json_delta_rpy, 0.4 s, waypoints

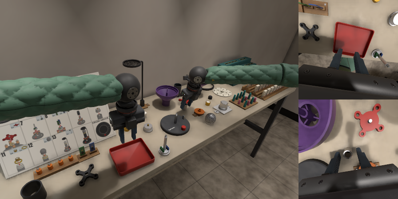R 814 -202 34, 20 6 -98, 27 -96 0, 45. L 566 185 124, 0 0 -100, 16 -99 0, 33. Camera 104 273 587, 80 -28 -54, -31 -95 4

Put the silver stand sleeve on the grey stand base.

{"right": {"position": {"x": 0.1, "y": 0.2, "z": -0.4}, "rotation": {"roll": -0.1, "pitch": 0.0, "yaw": 0.0}, "grip": 0.04}, "left": {"position": {"x": -0.2, "y": -0.4, "z": 0.6}}}
